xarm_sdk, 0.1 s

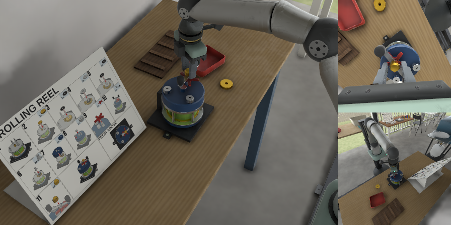R 630 -98 180, 0 0 -100, -85 53 0, 33. Camera 195 784 1056, 34 -59 -74, -87 -50 1
arm.set_servo_cartesian([629.9, -97.8, 180.0, 179.8, -0.1, -121.9])
arm.set_gripper_position(255)

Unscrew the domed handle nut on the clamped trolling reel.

arm.set_servo_cartesian([629.9, -97.9, 180.5, 179.9, -0.1, -150.6])
